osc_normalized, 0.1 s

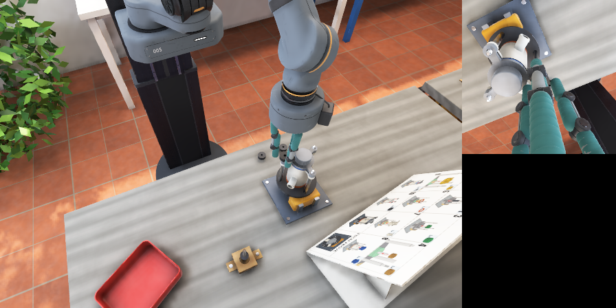R 575 168 1020, 0 0 -100, 31 -95 0, 32. Base. Camera 894 -88 1581, -55 20 -81, 39 92 -4

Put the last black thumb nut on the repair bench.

[0.000, 0.000, 0.000, 0.000, 0.000, 0.000, 0.78, 0.000, 0.000, 0.000]
